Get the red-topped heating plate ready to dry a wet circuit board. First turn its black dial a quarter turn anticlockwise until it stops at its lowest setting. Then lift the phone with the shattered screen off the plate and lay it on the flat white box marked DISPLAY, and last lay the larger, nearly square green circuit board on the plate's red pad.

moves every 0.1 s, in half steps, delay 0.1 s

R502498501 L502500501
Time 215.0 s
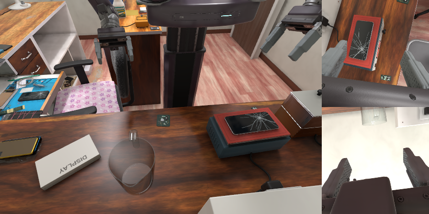C547 R461574372524531408596506526094e426491424 L586563361448578466479527594094e605454404

Re494502500
Re482506498 Le501498498
hold
hold
hold
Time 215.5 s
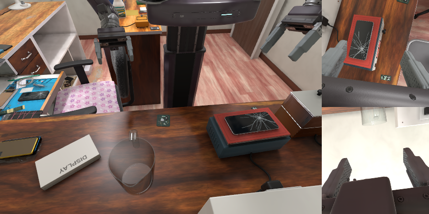C547 R461574372524531408596506527094e423492424 L585563361448578466479527594094e605454403

hold
R513504500499496508460 L516498503
R526512498497490516460 L530498504
R544520495495484528460 L547500505
R558526491494480538483 L559500507
R566532490492474544500 L565500507
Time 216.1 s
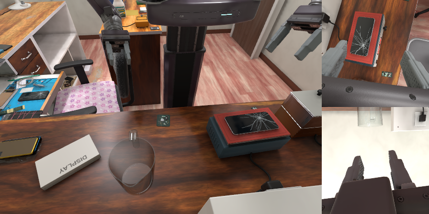C547 R466577371526532409593517533046e424495421 L591563361448578466479527594094e608454404

R570536491490472545500 L565500507
R572536492490470545500 L549502505
R570536491490470545500 L532500504
R570536491487470546500e479602390 L516498503e505500504
R571536494487470546500 L506500502
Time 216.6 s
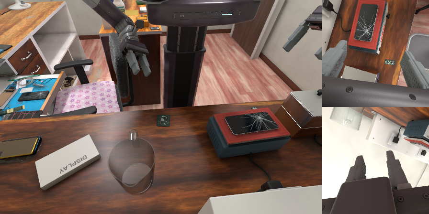C547 R484586368535536414567555550039e429508406 L605563363447578466479527594094e616456405

R578542494486466548500
R574540493483468545500
R572536492482468542500
R573534494482468542500
R573534494482468542500 L501498503
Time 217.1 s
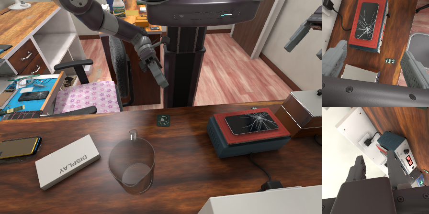C547 R503597365544541420522582554039e444527374 L605563363448578466479527594094e616456405

R570536493481466540500e679524424
R568536493481466540500e677520448 Le497504503
R567534495479466537500
R569534495477466537500
R568536493477466537500
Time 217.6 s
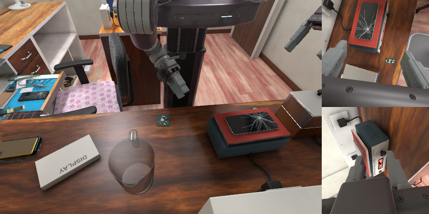C547 R523607362552545427474589537039e491533356 L606563363448578466479527594094e616456406

R570536493477464537500
R568536493476464534500
R563532493477468532500
R554528495480470529500
R541520497485478520500
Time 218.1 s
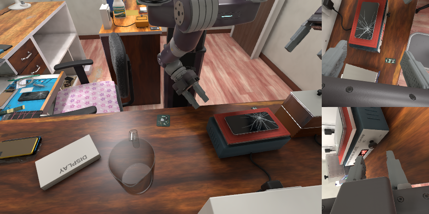C547 R542616359559548435439579503039e523533361 L606563363447578466479527594094e616456406

R525514500490486511500
R510506501496492505500
hold
R497498501500500500500
R497498501
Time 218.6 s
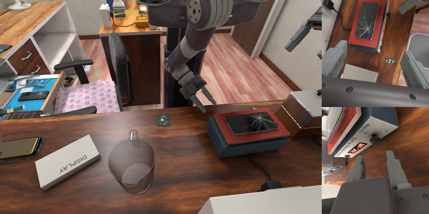C547 R549620358562549439432572489039e529533364 L606563363447578466479527594094e616456406

hold
hold
hold
R497498501 L497496503
R495498503 L495496503
hold
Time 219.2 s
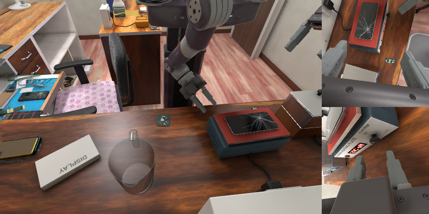C547 R548620358562549438432572489039e529533364 L606563363447578466479527594094e616456406

hold
hold
R506504487
R515510473
R523518463
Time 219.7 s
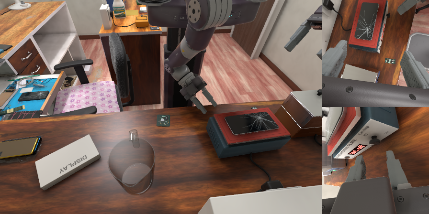C547 R549621356562549438432572489039e529533364 L606563363447578466479527594094e616456406

R528522459
R526520464
R520514477
R509508490
hold
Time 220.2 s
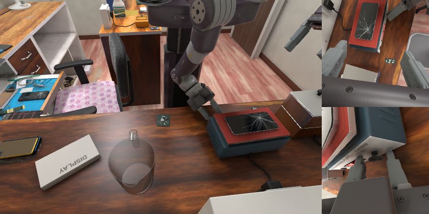C547 R556626347562549438432572489039e531533364 L606563363447578466479527594094e616456406

hold
R497498501500500500461
hold
hold
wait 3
R497498501499500510500
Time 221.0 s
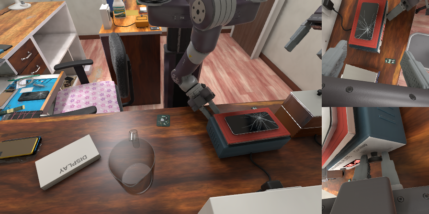C547 R556626347562549438432572489023e531533364 L606563363447578466479527594094e616456406

R497498501496500520500
R497498501496500526500
R496498501494500532500
R496498501493500535500
R496498501493500535500
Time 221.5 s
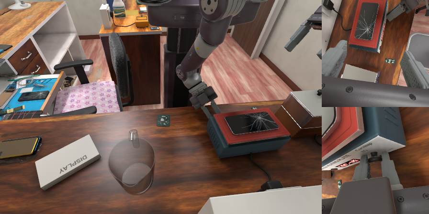C547 R556626347551558437419557487023e538528367 L606563363447578466479527594094e616456406

R496498501493500535500
R496498501493500534500
R496498501493500534500
R496498501493500534500
R496498501493500534500
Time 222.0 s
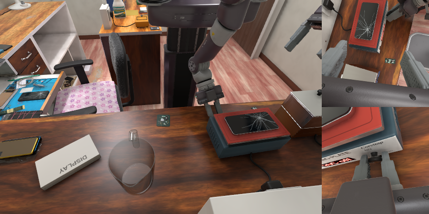C547 R555627347530568433405526484023e549521375 L606563363447578466479527594094e616456406

R494498498495500536500
R494496498495500536500
R496496499493502534500
R496496499491502533500
R496496499491500533500
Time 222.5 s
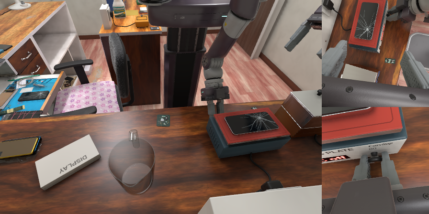C547 R554627347506571430402493484023e557518384 L606563363447578466479527594094e615456406

R496496499493498534500 L497498501
R496496499493500535500
R496496499493500535500
R498496499493498534500
R498496499491498533500
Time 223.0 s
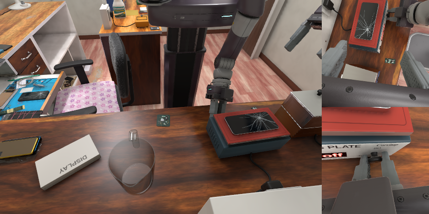C547 R553627347483565426410460486023e563520391 L606563363447578466479527594094e615456406

R498494499491498533500
R498494499493498535500
R498494499493500534500
R500496500493498527500
R500496500494498519500
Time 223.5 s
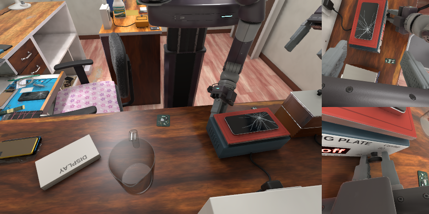C547 R552626347463553423427432488023e565528397 L606563363447578466479527594094e615456406

R500496500496498511500
hold
R500498500
hold
R500498500499500502515
hold
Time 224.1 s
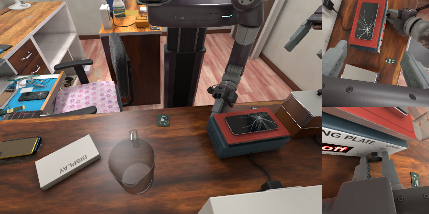C547 R552626347459548422434426489023e565531398 L606563363447578466479527594094e616456406

hold
hold
hold
hold
hold
R506492513503494499500
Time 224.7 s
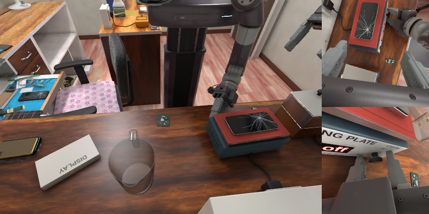C547 R553626347459547422434425490038e565531398 L606563363447578466479527594094e615456406

R515482526506488496500
R520466530513478494500
R522454524520468492500
R516448507525462489500
R509448490527458488500
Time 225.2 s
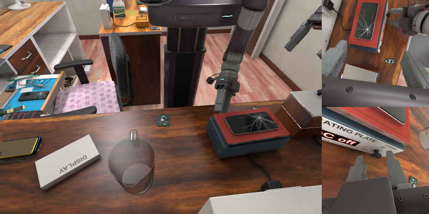C547 R558618352478558422434432468038e567519401 L606563363447578466479527594094e615456406

R506450483528456486500
R504452480528456486540
R507454479530454487540
R507456479530454487540
R505460478528454486518
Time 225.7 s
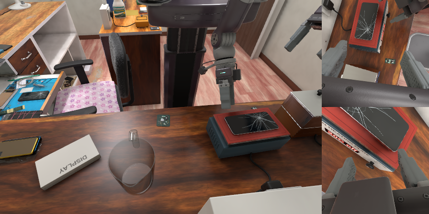C547 R560605347516577438449453428078e554494385 L606563363447578466479527594094e616456406

R506462475528454486500
R504470470528454486500
R504474463526454483500
R500484460524458485500
R497492459523462488500
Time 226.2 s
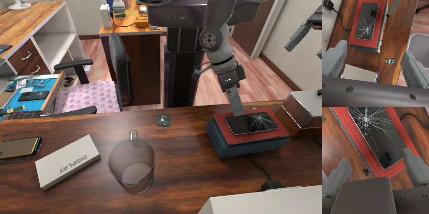C547 R561597339546584472481479404094e530481369 L606563363447578466479527594094e616456406

R496496461520464490500
R494496460520462490500
R494498467520466490500
R493500477516476495500
R493500489509486497500
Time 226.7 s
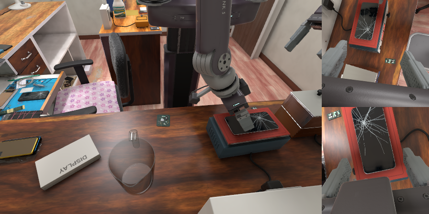C547 R560596329557582505512498401094e517488358 L606563363447578466479527594094e616456406

R496498499
hold
hold
hold
R511504504
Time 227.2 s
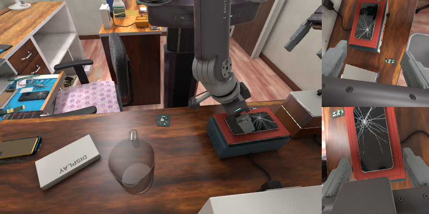C547 R560596328558581509516500401094e516491357 L606563363447578466479527594094e616456406

R529510509
R548518516
R563524519
R558530517
R544534512
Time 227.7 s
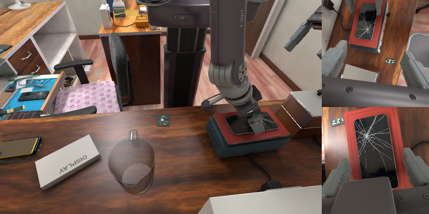C547 R572601330558581510516500401094e523495358 L606563363447578466479527594094e616456406

R525530508
R510522503
R501510503
hold
hold
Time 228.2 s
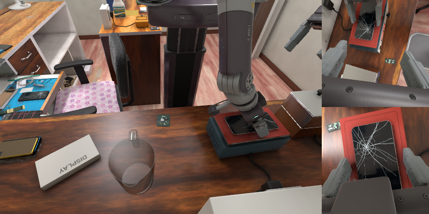C547 R577607331558581509516500401094e528501358 L606563363447578466479527594094e615456406

R497500501500500500463
hold
hold
R499500504
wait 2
R497482503502504501500
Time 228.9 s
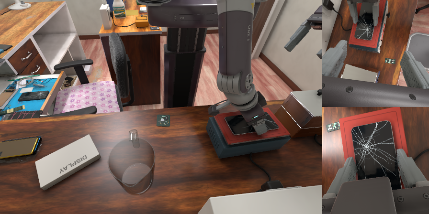C547 R577607331558581509516499401073e528501358 L606563363447578466479527594094e616456406

R495462503502510501500
R480440504500520500500
R459430510500528500500
R436436515500534500500
R420452520500536500500
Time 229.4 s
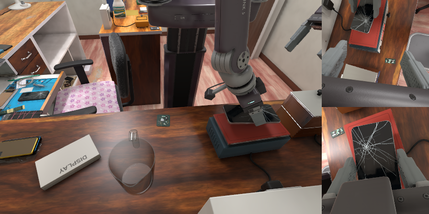C547 R571595332558581499498500400074e525489361 L606563363447578466479527594094e616456406

R412464520500538500500
R410470517500538500500
R411474515500538500500
R412476513500538500500
R412478511500538500500e456468507
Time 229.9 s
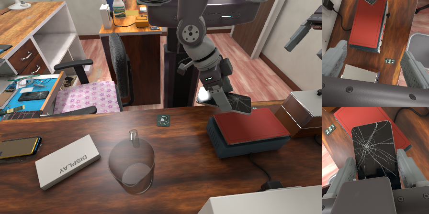C547 R548587337555581478463500407074e513474365 L606563363447578466479527594094e616456406

R410480511499540502500
R410482506499540502500
R410486504500540500500
R411488502500540500500
R410490500500540500500
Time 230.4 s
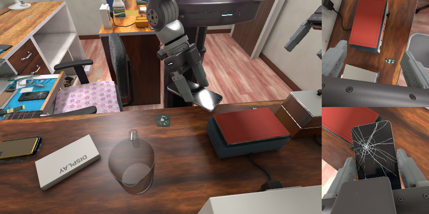C547 R524582339544581460433500426074e500467368 L606563363447578466479527594094e616455405

R410492498499538502500e451494514
R411494494499540502500e453496514
R412498492500540500500e455500509
R413500490500540500500e456502505
R411504488499540502500e459506503
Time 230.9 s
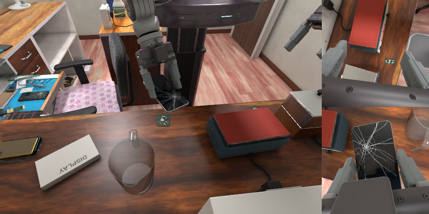C547 R501581338527581448411501455074e487466370 L605563363447578466479527594094e616456406

R414506487499540502500e462508500
R415508485499540502500e463512498
R414512480500540500500e465514497
R414516478500540500500e468516496
R415518476499540502500e471520493 Le504494493
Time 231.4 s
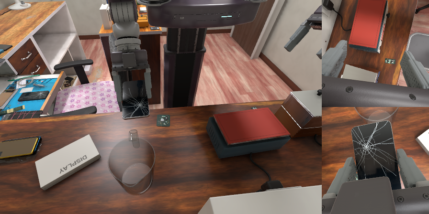C547 R478584334507581442401501489073e476468370 L605563363447578466479527594094e616456406

R414520474499540502500e474524489
R416522473499540502500e475528488
R418526469499540502500e478532484
R418528467499540502500e478536482
R419532465499540502500e479540481
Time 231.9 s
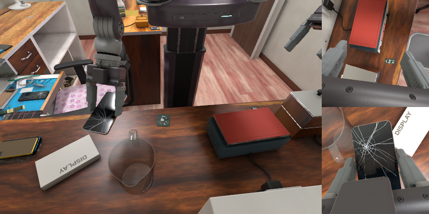C547 R456591326485581444403500526073e468475368 L605563363447578466479527594094e616455405

R418534463499540502500e482544479
R421538459499540502500e484550478
R421542457499540502500e485556476
R425546459499540502500e486566479 Le501500496
R428550462497540501500
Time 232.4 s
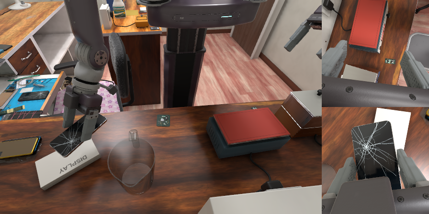C547 R434603315466582453419500559073e463488362 L605563363448578466479527594094e616455405

R439554467497536501500
R449556475499532502500
R469548486499524502500
R485536493497516501500
R496518499
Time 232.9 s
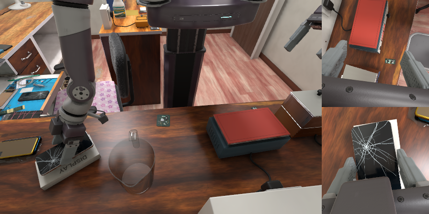C547 R421617309454581465439500579073e461507357 L605563363448578466479527594094e616455405

hold
R499496502500500500500
hold
hold
hold
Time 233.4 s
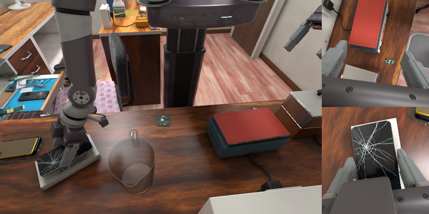C547 R420619308453581465440500580073e461510356 L605563363448578466479527594094e616455405

hold
R503496503
hold
hold
R501496503
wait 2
R497506501
R493516502
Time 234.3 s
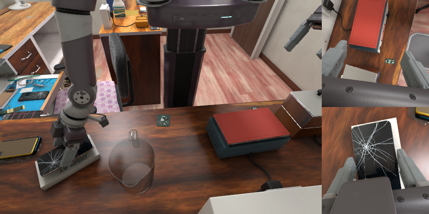C547 R421619308453581465440500580073e461510356 L605563363448578466479527594094e616455405

R492520504
R493522502
R495520503
R499514502
hold
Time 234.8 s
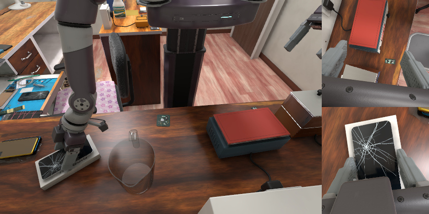C547 R419625308453581465440500580073e460516357 L605563363448578466479527594094e616455405

hold
hold
R501498503
R501496503502500501521
hold
hold
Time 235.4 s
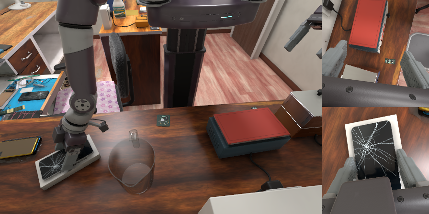C547 R419625308453581465440500580075e460517357 L605563363447578466479527594094e616455405

hold
hold
hold
R503482505500498500500
R508464507500496500500
R524448516500490500500
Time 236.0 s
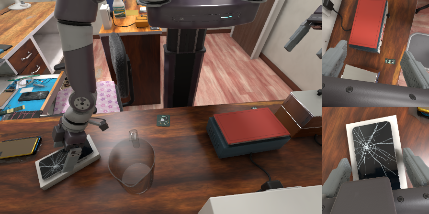C547 R419623308453581465440500580094e460515357 L605563363448578466479527594094e616455405

R541442528500486500485
R562458543501480498500
R579482553501476498500
R586498558503474499500
R588504558503472499500
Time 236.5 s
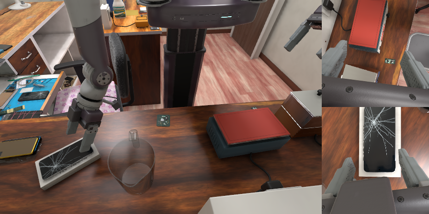C547 R435613318460581458427500568079e464500358 L605563363447578466479527594094e616455405

R590508559503472499500
R590508559501474498500
R590508561501472498500
R590508561501472498500
R590506559503472499500
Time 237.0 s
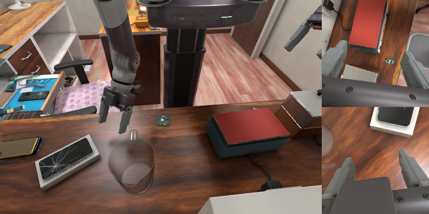C547 R458615333472582450412499548079e473499357 L605563363447578466479527594094e616455405

R590506561503472499500
R588508560501474498500
R588508560501474498500e567532488
R590508561503472499500
R588508560503472499500
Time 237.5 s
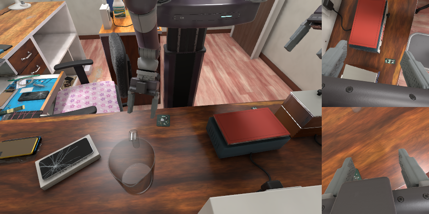C547 R483617349486583447403499525079e488505355 L605563363447578466479527594094e616455405

R579506555501474498500
R571504548501478498500
R551504538501484498500
R532502525500490500500
R515502511500494500500
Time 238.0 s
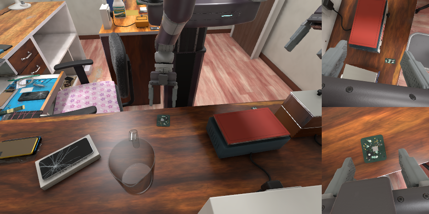C547 R502619361497584446400500505079e512512358 L606563363447578466479527594094e617455405

R503500503
hold
hold
hold
hold
hold
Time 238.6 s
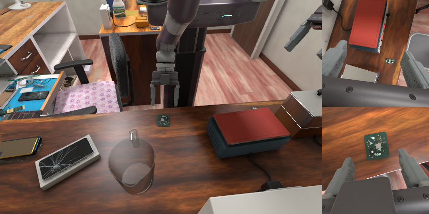C547 R503619362498584446400500504079e515513359 L605563363447578466479527594094e617455405

R497500501
hold
hold
hold
R498506493
R497516482
